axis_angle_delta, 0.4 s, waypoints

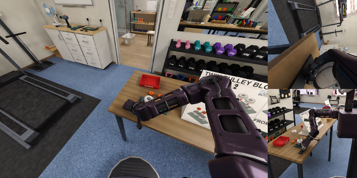R 437 41 23, 53 -16 -83, 28 96 0, 5, tips 13 30 105, 20 47 106, 5 47 106, -9 36 47, -18 35 43. Base. Camera 131 4 526, 68 5 -73, 7 -100 0

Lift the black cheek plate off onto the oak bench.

position: 0.0 0.0 0.0; rotation: -0.01 1.00 -0.02 0.3; gripper: 3.2; thumb: 0.0 -1.2 0.0; index: 0.1 1.7 -0.1; middle: 0.0 1.3 0.0; ring: 0.0 -0.2 0.3; little: 0.0 -0.1 0.3
base: 0.0 0.0 0.0
